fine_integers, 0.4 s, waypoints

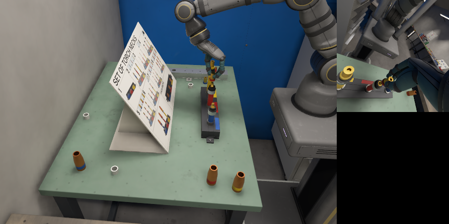R 422 -3 178, 0 0 -100, -86 52 0, 8, tips 13 28 105, 20 48 106, 5 48 105. Base. Camera 515 742 627, 6 -76 -64, -100 -7 0
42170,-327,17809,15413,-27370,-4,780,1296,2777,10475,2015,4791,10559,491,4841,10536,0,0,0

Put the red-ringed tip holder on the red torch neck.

42049,-474,17376,15532,-27301,3,0,1477,3373,10278,1997,4458,10467,557,4535,10450,-3,-19,1
